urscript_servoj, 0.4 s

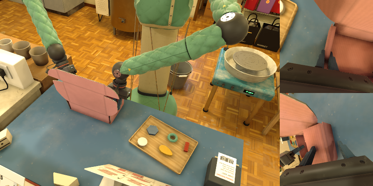R joints 74 84 -109 119 81 -22 52, 597 -437 83, 42 46 -78, -22 -78 -58, 72. L joints 90 4 -123 99 64 -57 91, 665 -191 51, 27 -7 -96, -27 -96 -1, 12. Torso joints 795. Camera 1379 -34 888, -71 -4 -71, -11 99 5
servoj([1.2845, 1.4697, -1.9012, 2.0683, 1.4161, -0.3882, 0.9032]) # right
rq_move(87) # right
servoj([1.5692, 0.0732, -2.1387, 1.7262, 1.1220, -0.9929, 1.5949]) # left
rq_move(227) # left
set_torso([0.795])

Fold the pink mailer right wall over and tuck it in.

servoj([1.2775, 1.4521, -1.8955, 2.0726, 1.3672, -0.3932, 0.9575]) # right
rq_move(88) # right
servoj([1.5551, 0.0711, -2.1435, 1.7179, 1.1106, -0.9798, 1.5971]) # left
rq_move(240) # left
set_torso([0.794])
